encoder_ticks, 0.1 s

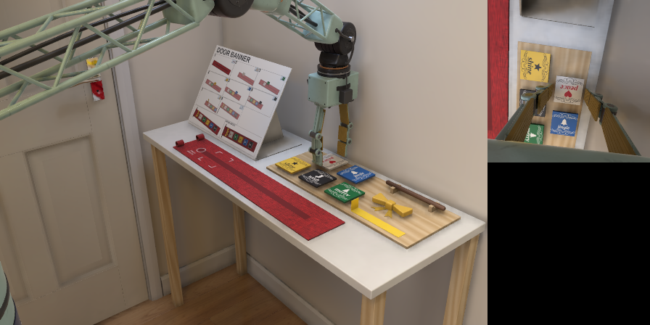R joints -14 76 43 0 62 -76, 1072 253 48, -1 0 -100, 100 0 -1, 86. Torso joints 231. Base. Camera 103 -730 699, 50 74 -44, 82 -57 -4
1893,2911,2536,2050,2751,1179,86,231,0,0,2048

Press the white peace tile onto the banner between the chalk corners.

1893,2911,2549,2049,2732,1180,86,231,0,0,2048
